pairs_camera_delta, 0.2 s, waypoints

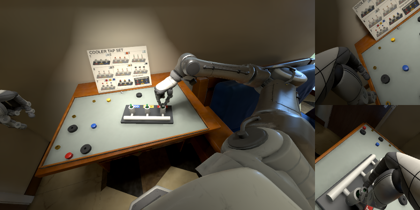R 30 -9 574, 0 72 70, -97 17 -17, 4, tips 16 35 134, 17 62 136, 7 49 68, -11 46 61. L -439 49 351, 0 72 70, 24 68 -69, 16, tips 15 -28 134, 16 -74 135, 7 -46 79, -11 -44 71. Base. Camera 507, 0 -71 -70

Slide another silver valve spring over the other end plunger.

R: position x=+0 y=+8 z=+9 rotation rx=+0.0 ry=+0.0 rz=+0.1 grip=-4 thumb thumb_x=+0 thumb_y=+3 thumb_z=-1 index index_x=+0 index_y=-3 index_z=-1 middle middle_x=+0 middle_y=+0 middle_z=+0 ring ring_x=+0 ring_y=+0 ring_z=+0 | L: position x=+0 y=+0 z=+0 grip=+1 thumb thumb_x=+0 thumb_y=+0 thumb_z=+0 index index_x=+0 index_y=+0 index_z=+0 middle middle_x=+0 middle_y=+0 middle_z=+0 ring ring_x=+0 ring_y=+0 ring_z=+0 | base forward=+0 left=+0 turn_left=+0.0
